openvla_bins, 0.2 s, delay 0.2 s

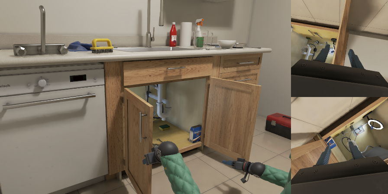R 548 435 1425, -57 3 82, -81 -19 -56, 58. L 27 313 1055, -31 42 85, -92 10 -38, 60. Base. Camera 906, 1 -96 -28

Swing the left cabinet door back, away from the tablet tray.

128 128 128 128 128 128 135 137 134 109 128 128 128 139 128 128 128
